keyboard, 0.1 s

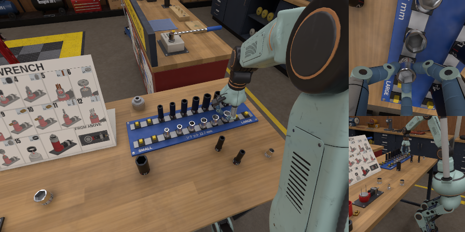R 218 517 460, 1 100 -1, -4 1 100, 22, tips 0 -20 145, 16 10 144, -16 9 145. Base. Camera 566, 0 75 66, 100 0 0

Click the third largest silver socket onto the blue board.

> f3 x15
